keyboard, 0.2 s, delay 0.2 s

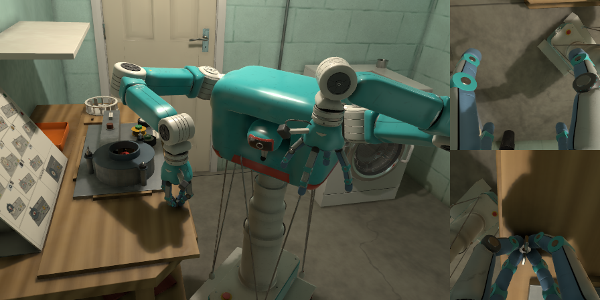R -97 579 778, 0 100 0, -89 0 46, 10, tips 0 -12 122, 12 0 123, 0 11 123, -12 0 123. L 219 394 646, 0 100 0, -83 0 55, 126, tips 0 73 123, 73 0 123, 0 -73 123, -73 0 123. Base. Camera 603, 3 47 88, 100 -6 0

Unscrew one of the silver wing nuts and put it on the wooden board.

R> z8 thumb 0 -3 0 index 4 0 0 middle 0 4 0 ring -4 0 0
